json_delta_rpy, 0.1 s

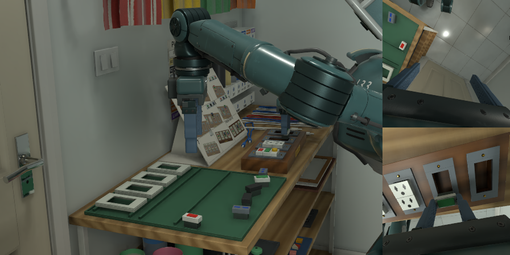R 216 -663 902, 0 0 -100, -27 -96 0, 43. L 462 207 1122, 0 0 -100, 0 100 0, 110. Base. Camera 373 1166 1396, 9 -96 -26, -100 -9 -3

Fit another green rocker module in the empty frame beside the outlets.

{"right": {"position": {"x": 0.3, "y": -0.4, "z": -2.3}, "rotation": {"roll": 0.0, "pitch": -0.4, "yaw": 0.0}, "grip": 0.30}}
